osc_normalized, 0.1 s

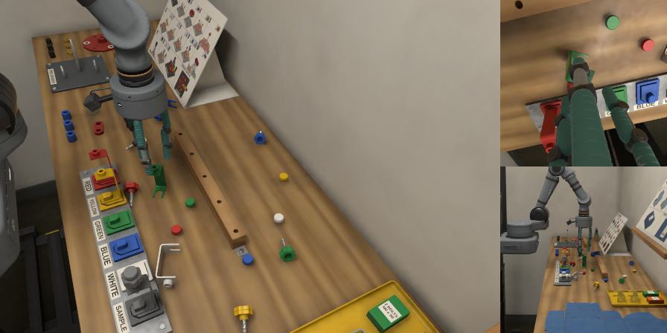R 424 97 116, 0 0 -100, 50 -87 0, 50. Base. Camera 318 -529 672, 36 63 -69, 89 -46 4

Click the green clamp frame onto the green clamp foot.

[0.000, 0.000, 0.000, 0.000, 0.000, 0.000, 0.21, 0.000, 0.000, 0.000]
